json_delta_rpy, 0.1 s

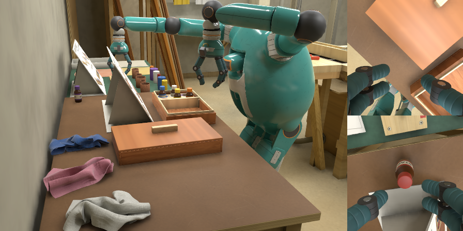R 642 -266 128, 1 12 -99, -99 12 0, 40, tips 0 -29 146, 12 27 146, -12 28 147. L 386 339 211, 1 -1 -100, 72 -70 1, 37, tips 0 28 146, 12 -26 147, -12 -26 147. Base. Camera 779 1414 502, -22 -91 -34, -97 24 0

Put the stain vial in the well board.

{}
